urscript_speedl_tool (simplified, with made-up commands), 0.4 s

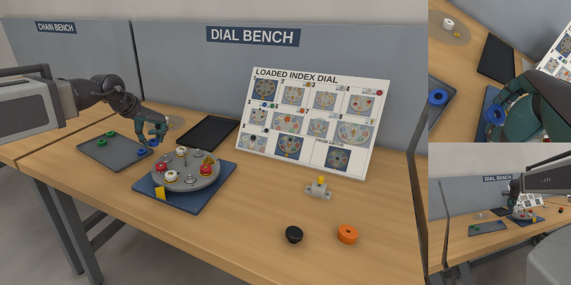R -205 395 715, -1 100 0, 71 0 70, 30, tips 15 25 122, 23 70 122, 6 70 123, -8 30 73, -18 31 66. Base. Camera 494, -1 50 87, 100 3 0

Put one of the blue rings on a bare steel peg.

speedl(in_tool([-0.116, 0.020, 0.025, -0.02, 0.01, 0.17]), a=5)
rq_move(218)
set_thumb([0.000, 0.014, -0.004])
set_index([0.000, -0.009, 0.001])
set_middle([0.000, -0.007, 0.000])
set_ring([0.001, -0.003, -0.012])
set_little([0.004, -0.001, -0.013])
set_base([0.000, 0.000, 0.000])
